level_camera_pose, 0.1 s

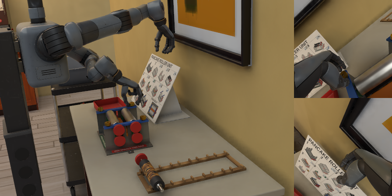R 48 351 1903, -34 93 -13, 82 36 45, 27, tips 17 25 124, 25 69 125, 6 69 124, -15 69 121. L -109 540 1626, 2 100 -1, -97 1 -26, 30, tips 17 -23 124, 26 -70 125, 6 -70 124, -13 -40 67. Base. Camera 666, -2 31 95, 100 8 0
R512588726466593487582536545027t500500500i500500500m500500500r500500500 L473635656502600499403501474030t500500500i500500500m500500500r500500500 B500500500

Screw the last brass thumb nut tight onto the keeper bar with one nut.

Ri500499500 L473635657502600499403502474022t500494500i500505500m500505500
